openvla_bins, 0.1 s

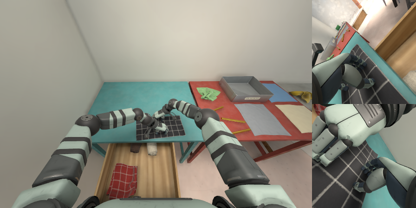R 20 131 807, -1 66 75, -99 7 -7, 40, tips 13 13 104, 18 66 105, 3 65 105, -11 66 102. L 36 207 739, 0 65 76, -100 5 -4, 40, tips 12 -13 104, 18 -65 105, 3 -65 105, -11 -66 102. Base. Head 0 48. Camera 1502, 0 -67 -75

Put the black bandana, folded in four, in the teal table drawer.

128 128 128 128 128 128 127 128 129 128 128 127 128 128 128 128 128 127 128 128 128 128 128 128 128 127 128 127 128 128 128 128 128 128 128 128 129 128 128 128 128 128 128
